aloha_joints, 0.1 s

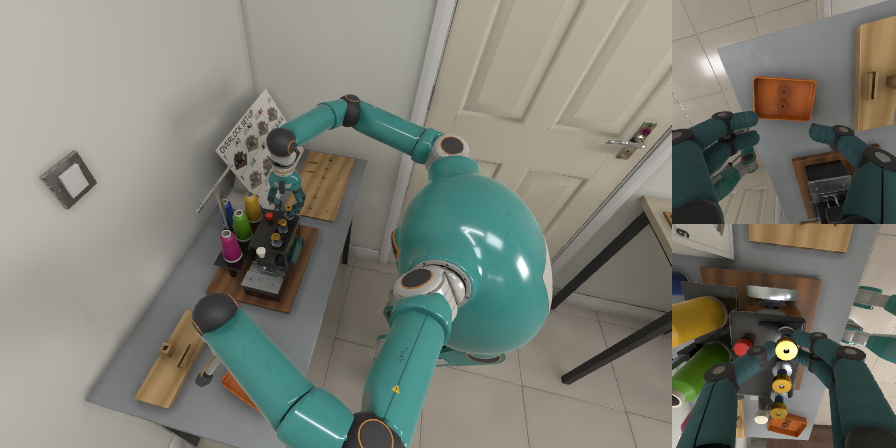R joints 120 43 -69 92 98 -98 -116, 503 -20 186, 0 0 -100, -98 -21 0, 15, tips 0 -15 145, 12 16 146, -12 16 147. L joints 83 111 -52 112 -73 86 15, 422 433 170, 1 1 -100, 98 -21 0, 50, tips 0 34 131, 12 -33 132, -12 -33 132. Torso joints 368. Base. Camera 179 618 918, 17 -64 -75, -95 -30 4
[1.446, 1.941, -0.907, 1.961, -1.278, 1.497, 0.255, 0.39, 0.000, 0.034, 0.131, 0.012, -0.033, 0.132, -0.012, -0.033, 0.132, 2.092, 0.753, -1.196, 1.607, 1.702, -1.711, -2.025, 0.12, 0.000, -0.015, 0.145, 0.012, 0.016, 0.146, -0.012, 0.016, 0.147, 0.368, 0.000, 0.000, 0.000]

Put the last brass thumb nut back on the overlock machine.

[1.446, 1.941, -0.906, 1.961, -1.278, 1.498, 0.256, 0.39, 0.000, 0.034, 0.131, 0.012, -0.033, 0.131, -0.012, -0.032, 0.131, 2.099, 0.760, -1.210, 1.610, 1.711, -1.700, -1.557, 0.00, 0.000, 0.001, 0.138, 0.012, 0.004, 0.142, -0.012, 0.003, 0.142, 0.368, 0.000, 0.000, 0.000]
